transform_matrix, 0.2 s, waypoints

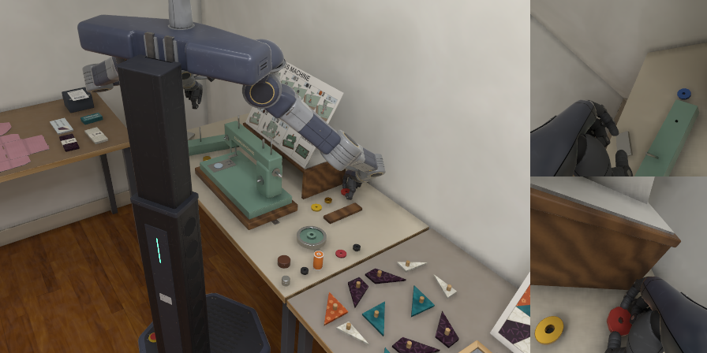R 485 -364 783, -11 18 -98, 86 51 0, 21, tips 16 22 106, 17 72 107, 6 45 65, -10 42 58, -21 41 52. L 502 301 991, 0 0 -100, -94 -34 0, 12, tips 17 -28 106, 18 -66 108, 6 -44 74, -10 -40 66, -22 -39 59. Base. Camera -1010 -775 1879, 74 37 -56, 46 -89 1
right matrix: -0.495 0.862 -0.105 0.485 0.843 0.506 0.181 -0.364 0.209 0.001 -0.978 0.783; gripper: 0.021; thumb: 0.016 0.022 0.106; index: 0.017 0.072 0.107; middle: 0.006 0.045 0.065; ring: -0.010 0.042 0.058; little: -0.021 0.041 0.052
left matrix: 0.340 -0.940 -0.002 0.502 -0.940 -0.340 0.002 0.301 -0.003 0.001 -1.000 0.991; gripper: 0.012; thumb: 0.017 -0.028 0.106; index: 0.018 -0.066 0.108; middle: 0.006 -0.044 0.074; ring: -0.010 -0.040 0.066; little: -0.022 -0.039 0.059
base: 0.000 0.000 0.000

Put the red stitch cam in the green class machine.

right matrix: -0.478 0.871 -0.115 0.476 0.853 0.492 0.173 -0.363 0.207 -0.015 -0.978 0.801; gripper: 0.006; thumb: 0.017 0.025 0.106; index: 0.018 0.069 0.107; ring: -0.010 0.042 0.057; little: -0.021 0.040 0.053
left matrix: 0.342 -0.940 0.001 0.501 -0.940 -0.342 0.001 0.302 0.000 -0.001 -1.000 0.991; gripper: 0.011; thumb: 0.018 -0.028 0.107; middle: 0.006 -0.044 0.075; ring: -0.010 -0.040 0.065; little: -0.021 -0.040 0.059
